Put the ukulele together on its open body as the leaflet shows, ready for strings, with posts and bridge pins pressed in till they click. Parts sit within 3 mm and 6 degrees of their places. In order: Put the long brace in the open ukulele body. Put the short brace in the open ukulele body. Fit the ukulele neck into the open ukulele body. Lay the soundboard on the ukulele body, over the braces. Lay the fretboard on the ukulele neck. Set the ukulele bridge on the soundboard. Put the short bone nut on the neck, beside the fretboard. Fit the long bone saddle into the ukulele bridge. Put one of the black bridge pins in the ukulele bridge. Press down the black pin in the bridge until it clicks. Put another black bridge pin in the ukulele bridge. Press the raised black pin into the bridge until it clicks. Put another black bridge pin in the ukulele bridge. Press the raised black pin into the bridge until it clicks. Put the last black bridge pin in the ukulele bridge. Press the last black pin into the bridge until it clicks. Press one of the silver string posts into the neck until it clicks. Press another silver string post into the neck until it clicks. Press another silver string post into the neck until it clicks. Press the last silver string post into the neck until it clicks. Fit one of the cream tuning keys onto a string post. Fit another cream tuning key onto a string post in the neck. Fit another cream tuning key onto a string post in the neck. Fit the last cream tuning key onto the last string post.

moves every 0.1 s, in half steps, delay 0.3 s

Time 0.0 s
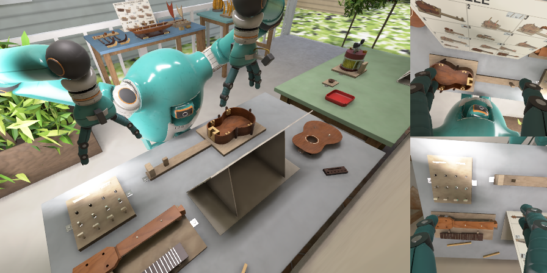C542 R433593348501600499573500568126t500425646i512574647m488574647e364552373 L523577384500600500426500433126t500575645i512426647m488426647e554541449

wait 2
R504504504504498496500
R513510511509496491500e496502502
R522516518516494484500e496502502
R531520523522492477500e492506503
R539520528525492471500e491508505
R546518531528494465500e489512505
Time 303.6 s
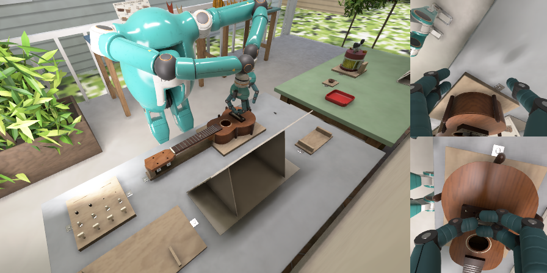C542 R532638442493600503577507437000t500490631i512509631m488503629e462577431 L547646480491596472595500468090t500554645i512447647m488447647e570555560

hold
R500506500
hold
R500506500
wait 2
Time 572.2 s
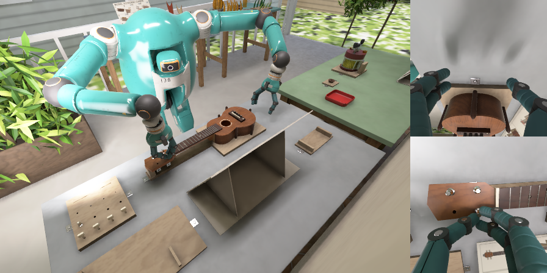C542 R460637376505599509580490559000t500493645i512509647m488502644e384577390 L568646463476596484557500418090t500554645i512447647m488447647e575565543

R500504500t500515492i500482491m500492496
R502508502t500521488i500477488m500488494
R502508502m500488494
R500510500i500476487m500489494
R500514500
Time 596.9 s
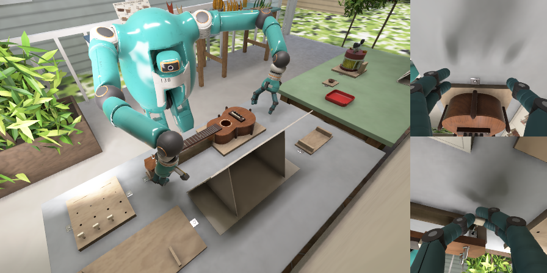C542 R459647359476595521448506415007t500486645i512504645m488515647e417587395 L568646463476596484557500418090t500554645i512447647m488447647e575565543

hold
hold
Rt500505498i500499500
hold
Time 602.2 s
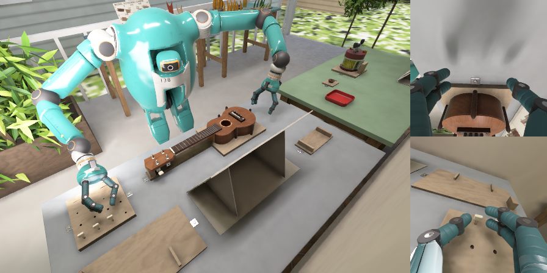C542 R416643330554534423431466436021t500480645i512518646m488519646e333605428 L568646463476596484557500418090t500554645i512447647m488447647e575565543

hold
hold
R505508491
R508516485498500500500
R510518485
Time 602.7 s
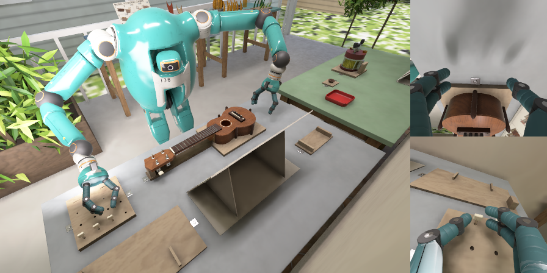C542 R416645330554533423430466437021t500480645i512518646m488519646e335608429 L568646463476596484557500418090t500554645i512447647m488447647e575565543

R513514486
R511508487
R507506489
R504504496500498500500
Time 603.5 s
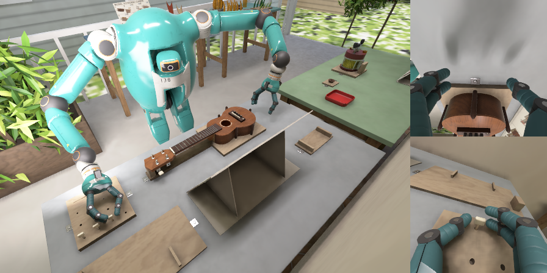C542 R419649325555532423431466437021t500480645i512518646m488519646e340611426 L568646463476596484557500418090t500554645i512447647m488447647e575565543

Rt500504500i500496500m500495500
hold
Rt500504500m500495500
Rt500504500i500496500m500495500
Rt500499500i500496500m500500499
Rt500499500i500496500m500500499
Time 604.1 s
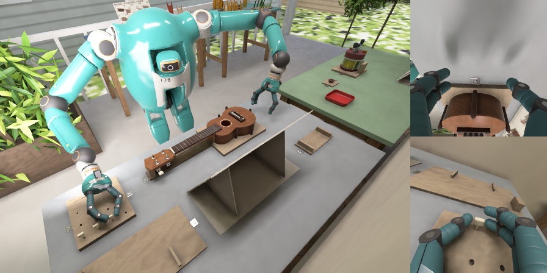C542 R419649325555532423431466437016t500483645i512516646m488516647e340611426 L568646463476596484557500418090t500554645i512447647m488447647e575565543

Ri500496501
Ri500496500
Ri500495500m500501500
Rt500501500i500499500
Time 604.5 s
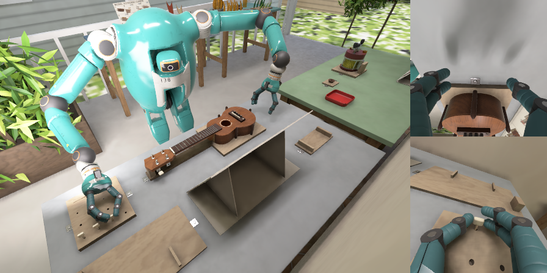C542 R419649325555532423431466437013t500483646i512511646m488515646e340611426 L568646463476596484557500418090t500554645i512447647m488447647e575565543

Rt500504499i500498499m500497500
Rt500506498i500497498m500496499
hold
Rm500495498
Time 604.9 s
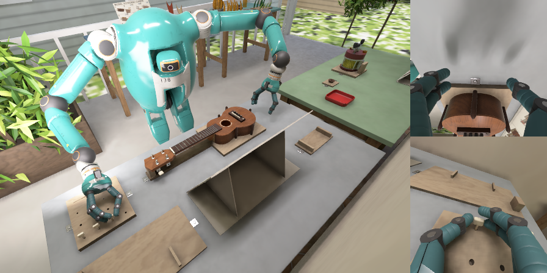C542 R419649325555532423431466437011t500483646i512507647m488516646e340611426 L568646463476596484557500418090t500554645i512447647m488447647e575565543

hold
hold
R500488500
R500476502
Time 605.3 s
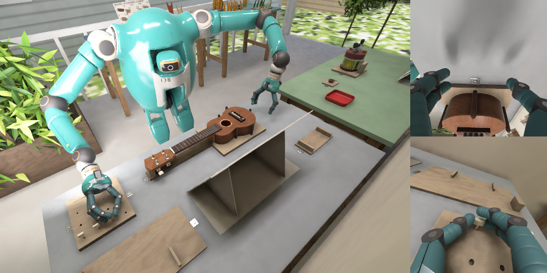C542 R419649325555532423431466437007t500486645i512505645m488515646e340611426 L568646463476596484557500418090t500554645i512447647m488447647e575565543

R507466505
R517462512506500503500
R539460528520502514500e492418451
R559464543533502526500e508394429
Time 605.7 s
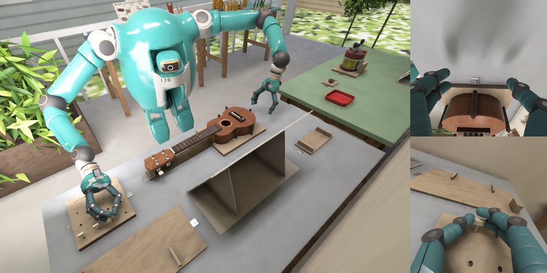C542 R419646325555532423431465437007t500486645i512504645m488515646e339609425 L568646463476596484557500418090t500554645i512447647m488447647e575565543

R570472548544502535500e539406421
R578482549551502538500
R584484545553500540500
R583492541553498542500
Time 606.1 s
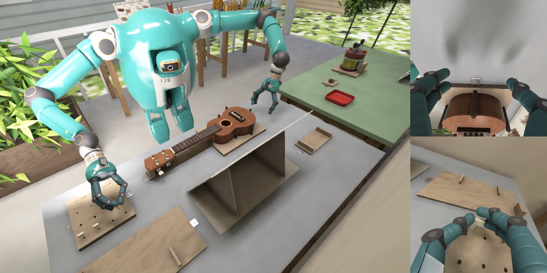C542 R427638331550548427433467433007t500486645i512504645m488515646e339595416 L568646463476596484557500418090t500554645i512447647m488447647e575565543

R581492535553500540500
R578498533553500540500
R573506536553500540500
R563514541553500538500
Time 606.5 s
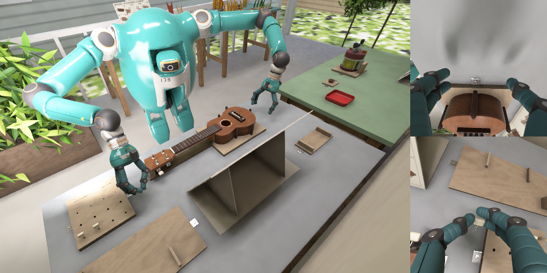C542 R444636342529583452441476423007t500486645i512504645m488515646e358586400 L568646463476596484557500418090t500554645i512447647m488447647e575565543

R553522544549500537500
R546528547544502535500
R536532546538502530500
R525534541531500523500
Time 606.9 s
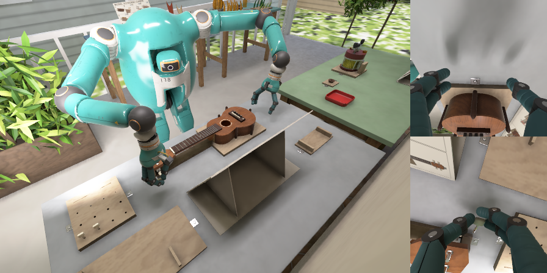C542 R459638351502600490446493416007t500486645i512504645m488515646e392585391 L568646463476596484557500418090t500554645i512447647m488447647e575565543

R516530532520500516500
R508522521511502509500
R501512508
R498506502
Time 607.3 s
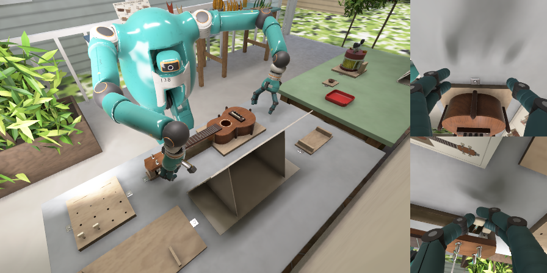C542 R467644362479596520446506416007t500486645i512504645m488515646e420584396 L568646463476596484557500418090t500554645i512447647m488447647e575565543

hold
hold
hold
hold
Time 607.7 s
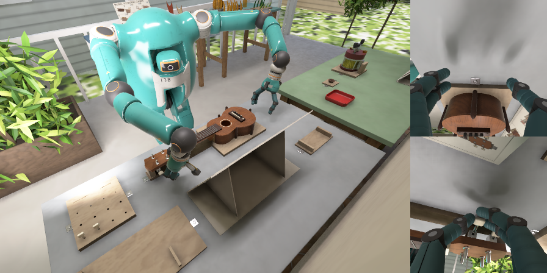C542 R468647365476594525445508417007t500486645i512504645m488515646e425585398 L568646463476596484557500418090t500554645i512447647m488447647e575565543

R498500502498496498500
R497498506496494496500
hold
R498500502
hold
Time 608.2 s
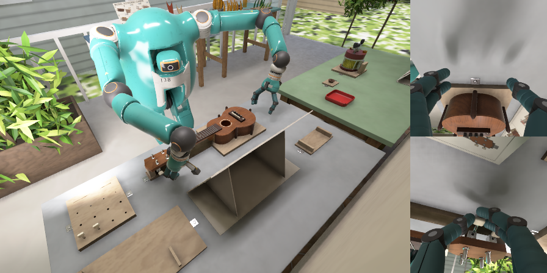C542 R468648365476594523447508416007t500486645i512504645m488515646e424586398 L568646463476596484557500418090t500554645i512447647m488447647e575565543

hold
hold
R498498502
R497500506
R495500507
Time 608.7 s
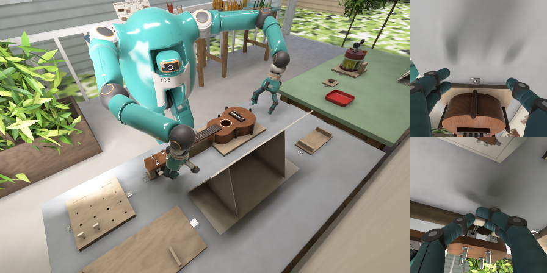C542 R467647365477595522448507415007t500486645i512504645m488515646e421587397 L568646463476596484557500418090t500554645i512447647m488447647e575565543

R495500507
hold
hold
hold
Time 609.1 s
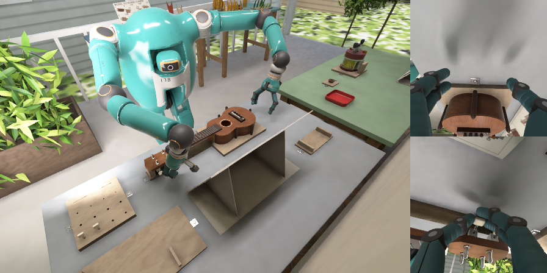C542 R466647367477595522448507415007t500486645i512504645m488515646e419587396 L568646463476596484557500418090t500554645i512447647m488447647e575565543

R496500504
R493500511
R489500511
R491500511
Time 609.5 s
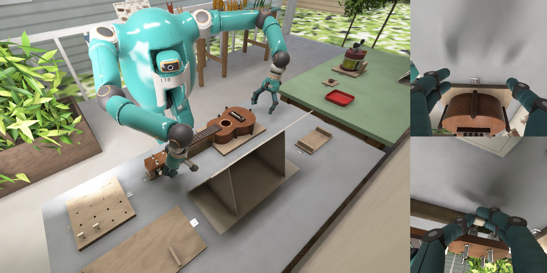C542 R466647367477595522448507415007t500486645i512504645m488515646e418587396 L568646463476596484557500418090t500554645i512447647m488447647e575565543

Rt500502499m500494498
R498500502
hold
hold
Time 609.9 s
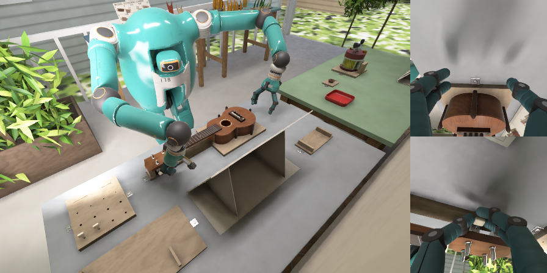C542 R464647369477595522448507415007t500486645i512504645m488515646e414589395 L568646463476596484557500418090t500554645i512447647m488447647e575565543

Rm500496498
Rt500501500m500499500
Rt500499500i500501500m500501500
Rt500498500i500503500m500502500
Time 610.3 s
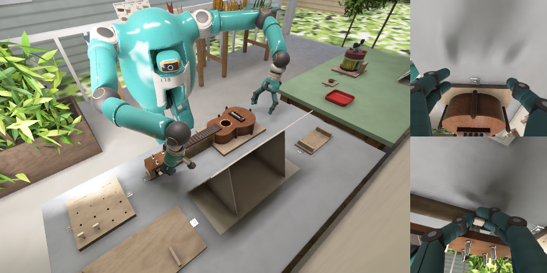C542 R464647369477595522448507415007t500485645i512504645m488514646e414589395 L568646463476596484557500418090t500554645i512447647m488447647e575565543

Rt500496500i500504500m500503500
Ri500504500m500503500
Rt500498500i500508501m500502500
Ri500509501
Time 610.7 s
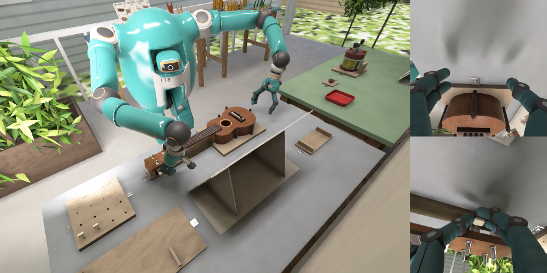C542 R464647369477595522448507415011t500483645i512506645m488516646e414589395 L568646463476596484557500418090t500554645i512447647m488447647e575565543

Ri500508501
Ri500505501
Ri500503501
hold
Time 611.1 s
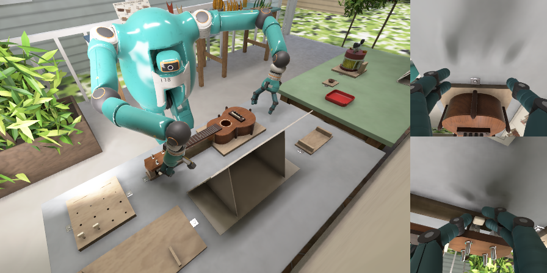C542 R464647369477595522448507415018t500481645i512514646m488518646e414589395 L568646463476596484557500418090t500554645i512447647m488447647e575565543

hold
R500486500e497486494
R500472500498500500500e491476489
R493460495494500497500e474474487
R481456488489500491500
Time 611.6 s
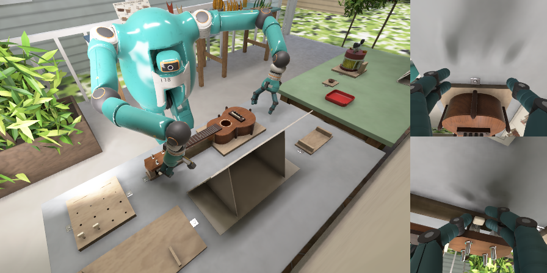C542 R464647370477595523448507415020t500481645i512518647m488518646e414589395 L568646463476596484557500418090t500554645i512447647m488447647e575565543

R459456475476500481500
R439466463463500472500
R424474454456500467500
R416484449451500463500
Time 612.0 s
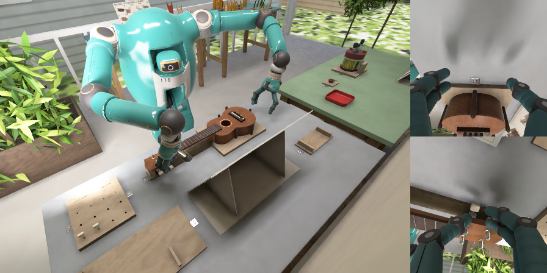C542 R462638367482597515448503415020t500481645i512518647m488518646e408584392 L569646463476596483557500418090t500554645i512447647m488447647e575565543

R409494446451502461500
R407498442451500461500
R404504439451500463500e357472567
R404508437451500461500e376464573
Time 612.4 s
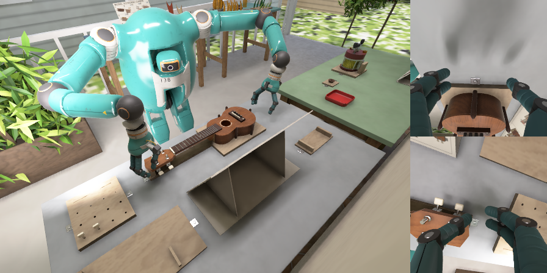C542 R445633356507598480446487417020t500481645i512518647m488518646e375582393 L568646463476596484557500418090t500554645i512447647m488447647e575565543

R408512434451500461500
R414518435451500461500
R427524440453498461500
R439530447457496463500
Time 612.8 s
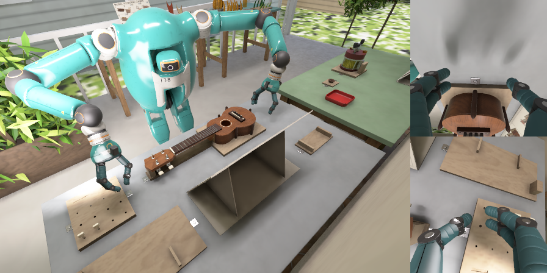C542 R424634341533578447440473424020t500481645i512518647m488518646e344577407 L568646463476596484557500418090t500554645i512447647m488447647e575565543

R452536453466498470500
R465540460473502479500
R484534470483502488500
R496528482493502495500
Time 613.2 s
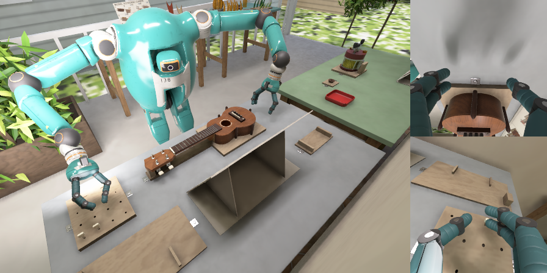C542 R410638329552546428434467432020t500481645i512518647m488519646e331584420 L568646463476596484557500418090t500554645i512447647m488447647e575565543

R501514490
hold
hold
hold
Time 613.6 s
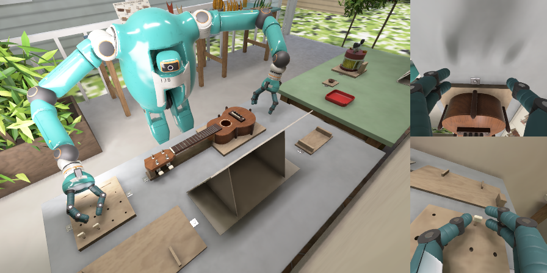C542 R407644323554534423431466436020t500481645i512518647m488519646e333601426 L568646463476596484557500418090t500554645i512447647m488447647e575565543

R503510494498500498500
R509518489
R511520487
R511512487498500498500
R511510489
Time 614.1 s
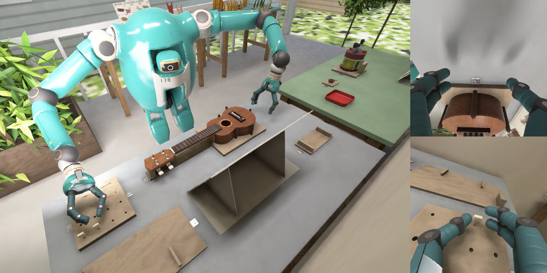C542 R408645322554533423431466436020t500481645i512518647m488519646e334603426 L568646463476596484557500418090t500554645i512447647m488447647e575565543

R507506489
R503502494
R502502498
hold
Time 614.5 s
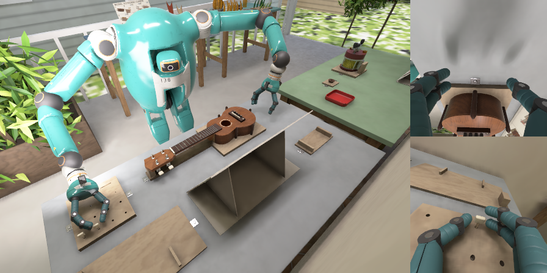C542 R410648319555532423430466437020t500481645i512518647m488519646e338607424 L568646463476596484557500418090t500554645i512447647m488447647e575565543

hold
hold
Rt500503500i500496500m500496500
Rt500504500i500495500
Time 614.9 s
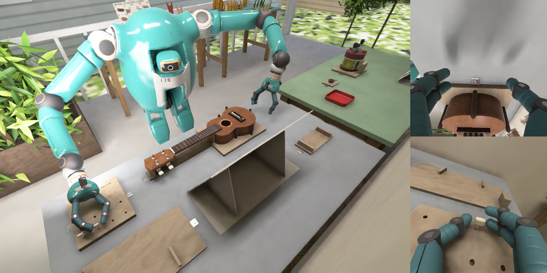C542 R410649319555532423430466437020t500481645i512518647m488519646e339607423 L568646463476596484557500418090t500554645i512447647m488447647e575565543

Ri500495500m500496500
Rt500504500i500495500m500496500
Rt500499500i500495500m500501500
Ri500495500
Ri500495500
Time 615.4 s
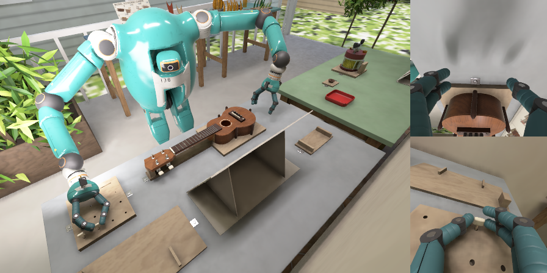C542 R410649319555532423430466437014t500484645i512514647m488516646e339607423 L568646463476596484557500418090t500554645i512447647m488447647e575565543

Ri500495500
Rt500502500i500499500m500498500
Rt500505499i500498499m500495499
Rt500504500i500498500m500495500
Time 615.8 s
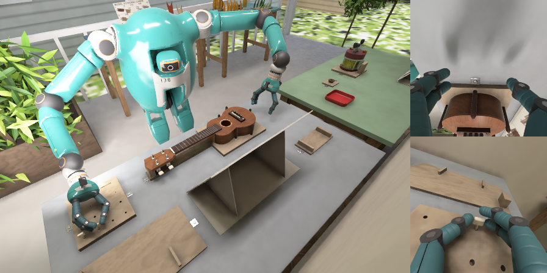C542 R410649319555532423430466437012t500483645i512508647m488516647e339607423 L568646463476596484557500418090t500554645i512447647m488447647e575565543

Rt500501500i500499500m500499500
Rt500502499i500497499m500497499
Rt500504498i500497498m500495498
Rt500505498i500496498m500494498
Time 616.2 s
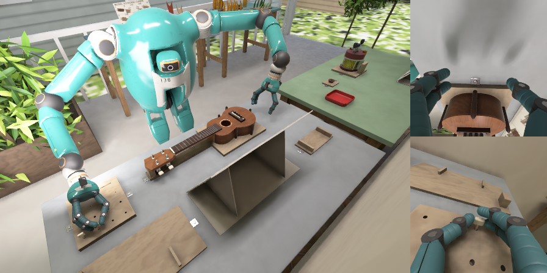C542 R410649319555532423430466437008t500485645i512506646m488515647e339607423 L568646463476596484557500418090t500554645i512447647m488447647e575565543

Ri500497499
hold
hold
R500488500
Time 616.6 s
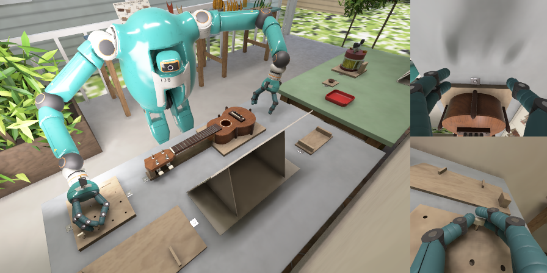C542 R410649318555532423430466437006t500486645i512503645m488515647e339607423 L568646463476596484557500418090t500554645i512447647m488447647e575565543

R502474500
R508466503500498504500
R519466508499496508500
R536468516493492523500
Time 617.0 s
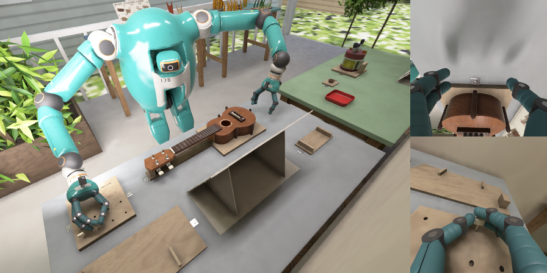C542 R411647319555532423430466437005t500486645i512501645m488515647e339606423 L568646463476596484557500418090t500554645i512447647m488447647e575565543

R549474525488484538500
R562476535485478548500
R569482542484474552500
R566486545482472554500
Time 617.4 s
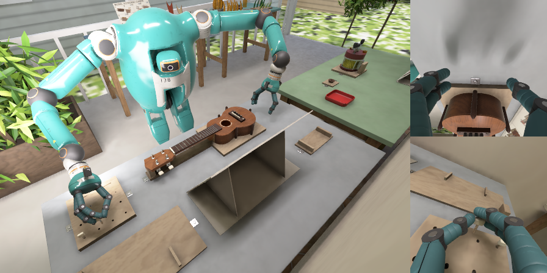C542 R416640321554536424439455435005t500486645i512501645m488515647e337600421 L568646463476596484557500418090t500554645i512447647m488447647e575565543

R557490544482470554500e525436457
R551490544484466554500
R546490547486466552500
R542488550486464550500
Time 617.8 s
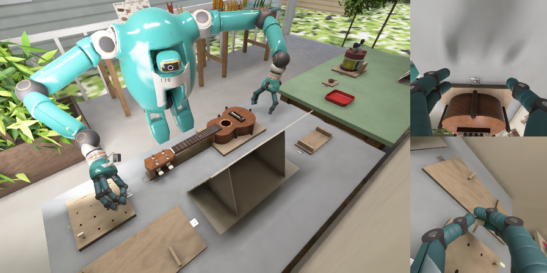C542 R431636331552547429475428435005t500486645i512501645m488515647e340588412 L568646463476596484557500418090t500554645i512447647m488447647e575565543

R536490552486462550500
R532488555488460550500
R527488555487458548500
R521488556487456546500
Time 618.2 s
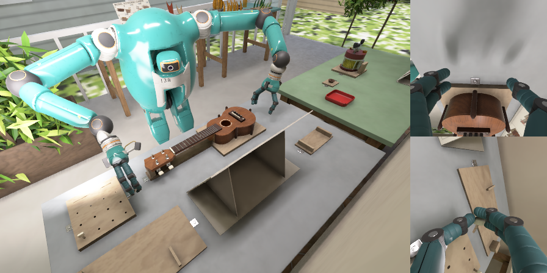C542 R440635341549559435522420444005t500486645i512501645m488515647e346576405 L568646463476596484557500418090t500554645i512447647m488447647e575565543

R517488556489456546500
R511488557489454546500
R507488558489452544500
R501490558491452541500
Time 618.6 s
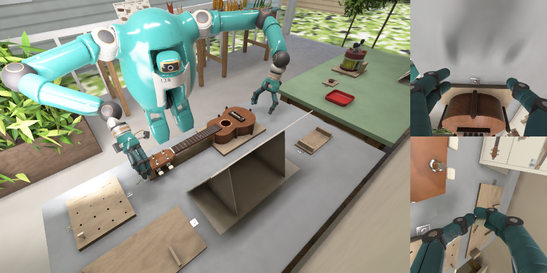C542 R445632354544569443564431466005t500486645i512501645m488515647e350569402 L568646463476596484557500418090t500554645i512447647m488447647e575565543

R499492559492450539500
R496494557492448539500
R494496557494448537500
R492500555494446535500e510476497
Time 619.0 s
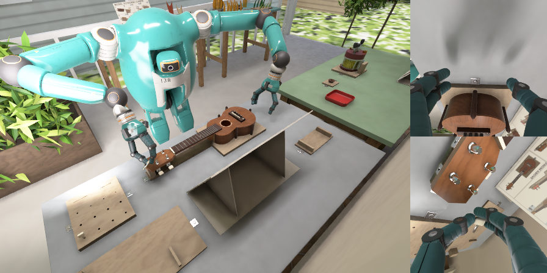C542 R446630367539579452590456499005t500486645i512501645m488515647e352563400 L568646463476596484557500418090t500554645i512447647m488447647e575565543

R492504553496446533500
R492512553498444532500
R492520553497444530500t500503499m500493497
R494530551497444529500
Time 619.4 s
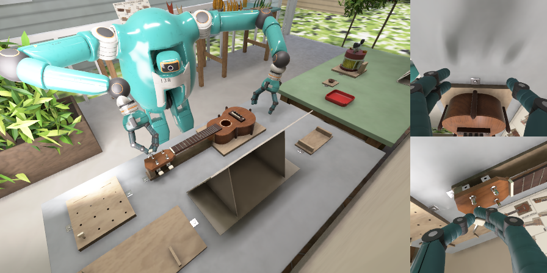C542 R444630380533587462591482538005t500486645i512501645m488515647e354558400 L568646463476596484557500418090t500554645i512447647m488447647e575565543

R493542545499448524500
R496550533500462518500
R497554523501478510500
R498546514500490504500
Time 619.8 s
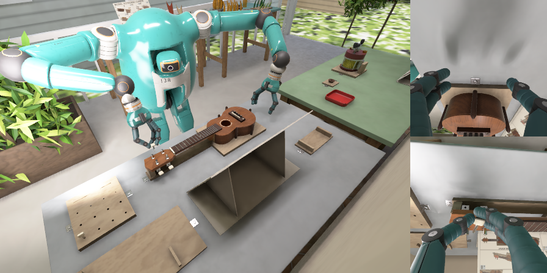C542 R443636392526593473569502572005t500486645i512501645m488515646e357557398 L568646463476596484557500418090t500554645i512447647m488447647e575565543

R499532508500496502500
R500516504
R500504500
hold
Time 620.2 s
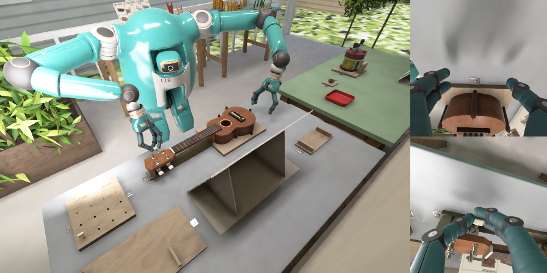C542 R442646396523594477557506582005t500486645i512501645m488514646e360563396 L568646463476596484557500418090t500554645i512447647m488447647e575565543

hold
R504500496500494502500
R507498491500490502500
hold
hold
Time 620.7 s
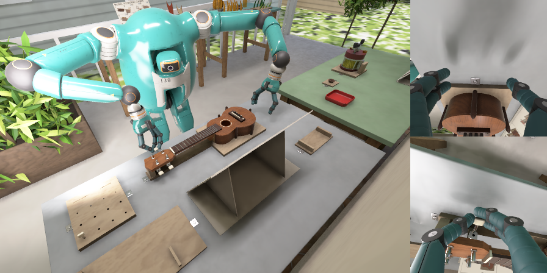C542 R442647396523595477556507583005t500486645i512501645m488514646e361564396 L568646463476596484557500418090t500554645i512447647m488447647e575565543

hold
R502500496
R505500493
R505500493
R506500495
